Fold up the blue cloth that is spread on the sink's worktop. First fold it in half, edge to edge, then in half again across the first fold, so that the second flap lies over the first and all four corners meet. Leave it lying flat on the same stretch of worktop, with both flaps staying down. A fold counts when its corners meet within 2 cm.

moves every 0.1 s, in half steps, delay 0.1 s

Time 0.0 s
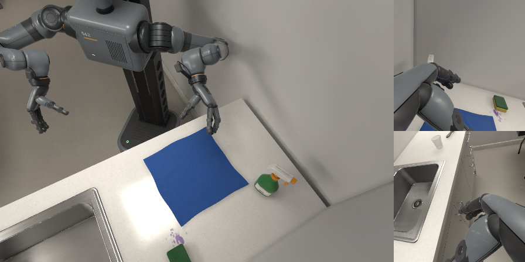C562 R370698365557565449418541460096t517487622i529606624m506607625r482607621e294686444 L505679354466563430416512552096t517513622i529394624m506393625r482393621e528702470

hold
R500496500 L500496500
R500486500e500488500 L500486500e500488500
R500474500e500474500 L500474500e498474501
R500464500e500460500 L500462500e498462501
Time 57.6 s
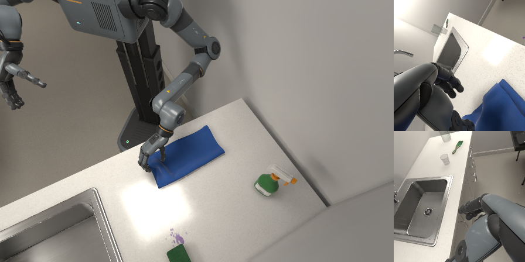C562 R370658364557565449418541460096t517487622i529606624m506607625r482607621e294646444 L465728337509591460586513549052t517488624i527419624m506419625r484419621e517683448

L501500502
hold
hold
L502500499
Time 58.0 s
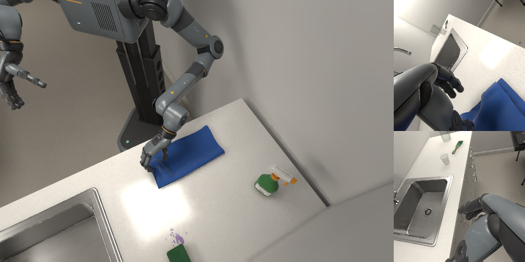C562 R370658365557565449418541460096t517487622i529606624m506607625r482607621e294646444 L466728337507593463586513549052t517488624i527419624m506419625r484419621e519681447

Le478522506
Le453542514
Le436550517
L500498500e432546515
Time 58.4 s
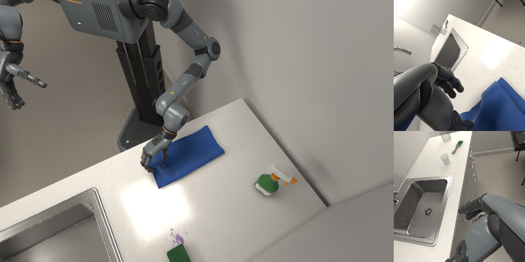C562 R370658364557565449418541460096t517487622i529606624m506607625r482607621e294646444 L466728337507593463586513549052t517488624i527419624m506419625r484419621e514686448

Le427544511
Le425540507
Le423536504
Le421530500
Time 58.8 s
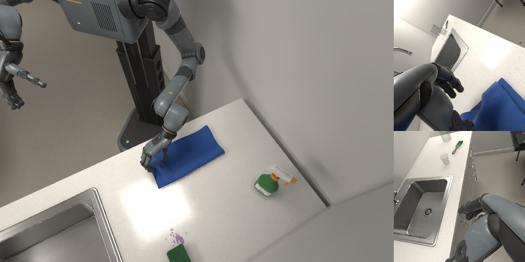C562 R370658365557565449418541460096t517487622i529606624m506607625r482607621e294646444 L466728337506593463586513548052t517488624i527419624m506419625r484419621e499695451

L500500500e421526496
Le446516495
hold
hold
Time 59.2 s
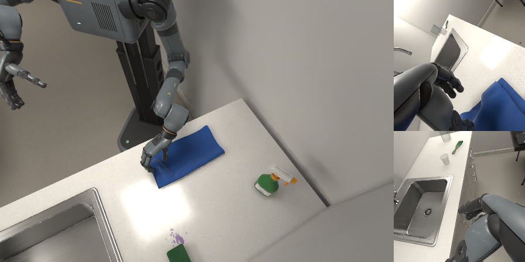C562 R370658365557565449418541460096t517487622i529606624m506607625r482607621e294646444 L466728337506593463586513548052t517488624i527419624m506419625r484419621e484700451

hold
L484508477503502494500e520496472
L469516456505504485500e526496445
L475528454504506484500
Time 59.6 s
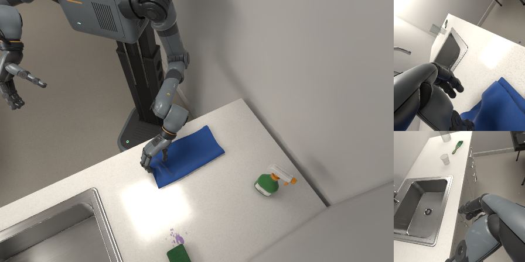C562 R370658365557565449418541460096t517487622i529606624m506607625r482607621e294646444 L465728336508593464587511548052t517488624i527419624m506419625r484419621e485700449

L486540469504504486500
L496542489
L504538502
L506530515
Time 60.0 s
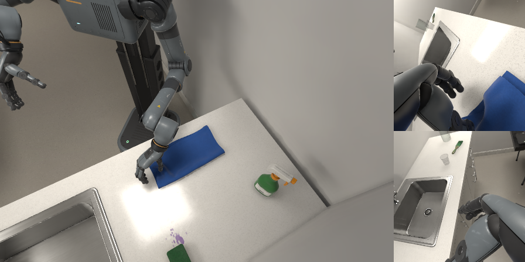C562 R370658364557565449418541460096t517487622i529606624m506607625r482607621e294646444 L462736328516593467589501546052t517488624i527419624m506419625r484419621e487700440

L507520519
L505510525
L505504527
L504506523
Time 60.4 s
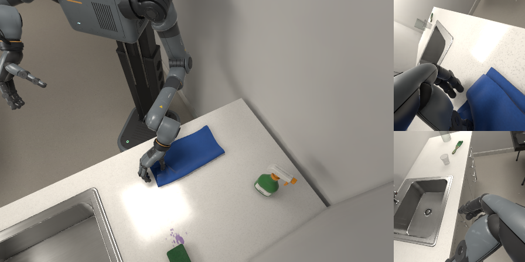C562 R370658365557565449418541460096t517487622i529606624m506607625r482607621e294646444 L463741332516593466589501546052t517488624i527419624m506419625r484419621e487700445

L503508512
L503508505
hold
hold
